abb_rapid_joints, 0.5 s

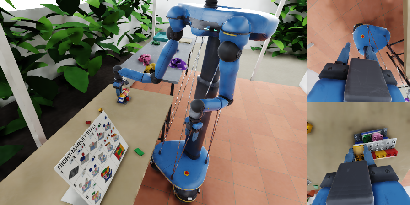R joints 47 11 90 0 -101 6, 372 -527 92, 0 0 -100, -79 -61 0, 30. L joints 4 -27 136 0 -109 -4, 260 230 146, 0 0 -100, 0 -100 0, 50. Torso joints 715. Base. Camera 929 722 898, -50 -67 -55, -82 58 5
T_ROB_R: MoveAbsJ [46.9,11.4,89.6,0.1,-100.8,5.7], vmax, fine, tool0;
T_ROB_R: g_MoveTo 30.4;
T_ROB_L: MoveAbsJ [4.4,-26.9,136.3,-0.2,-109.4,-4.5], vmax, fine, tool0;
T_ROB_L: g_MoveTo 49.9;
Set_torso [714.8];
Set_base [0.0,0.0,0.0];

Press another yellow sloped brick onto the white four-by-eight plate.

T_ROB_R: MoveAbsJ [46.9,11.5,88.6,0.2,-99.9,5.7], vmax, fine, tool0;
T_ROB_R: g_MoveTo 0.5;
T_ROB_L: MoveAbsJ [4.0,-26.7,136.3,-0.2,-109.6,-4.2], vmax, fine, tool0;
